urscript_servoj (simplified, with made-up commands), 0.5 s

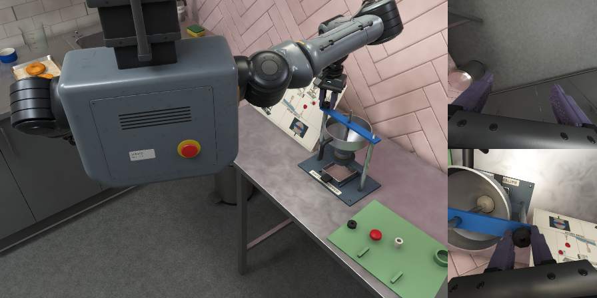R joints -58 110 27 87 -59 12 145, 417 -576 276, 0 0 -100, 65 76 0, 29. L joints 39 -2 -4 61 3 -100 2, 636 204 232, 0 0 -100, 0 100 0, 94. Torso joints 670. Base. Camera -749 -36 1159, 75 -10 -66, -17 -99 -3
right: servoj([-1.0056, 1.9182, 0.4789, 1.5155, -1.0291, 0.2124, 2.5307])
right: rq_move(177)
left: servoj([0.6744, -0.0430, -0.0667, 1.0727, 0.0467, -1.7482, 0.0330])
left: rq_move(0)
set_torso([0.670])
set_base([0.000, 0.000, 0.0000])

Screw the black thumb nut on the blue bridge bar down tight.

right: servoj([-0.9473, 1.9624, 0.3593, 1.5289, -0.9574, 0.2482, 2.2188])
right: rq_move(150)
